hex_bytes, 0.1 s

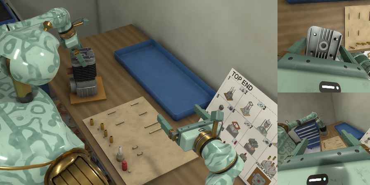R 110 720 770, -44 7 90, 90 9 43, 110. L -249 910 1344, 35 94 8, 22 0 -98, 110. Base. Camera 1109, 0 64 77, 100 1 0

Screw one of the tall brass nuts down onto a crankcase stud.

8008008008008008000008047FA7DF8097FF7E5000800800800
